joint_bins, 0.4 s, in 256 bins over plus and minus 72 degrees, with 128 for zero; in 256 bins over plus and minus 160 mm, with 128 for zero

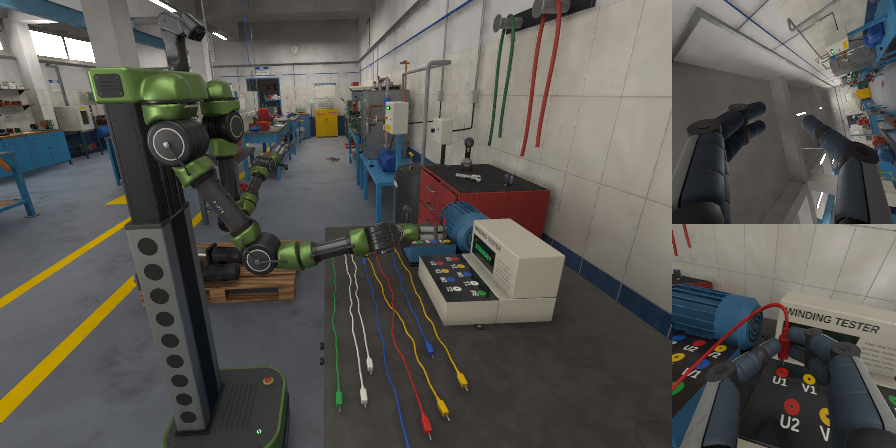R joints 5 24 80 66 -60 17, 816 -167 1113, 98 16 -7, 17 -95 24, 6, tips 0 -12 144, 12 12 146, -12 11 146. L joints 70 -8 136 -13 -50 -19, 259 700 1262, 46 80 40, -29 56 -78, 40, tips 0 29 146, 12 -28 146, -12 -28 146. Torso joints 682. Base. Camera 459 -1177 1531, 3 94 -35, 100 -4 -3

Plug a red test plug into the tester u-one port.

129 137 106 139 130 116 0 128 131 126 128 126 127 128 126 127 128 128 128 128 128 128 81 128 128 128 128 128 128 128 128 128 128 128 128 128
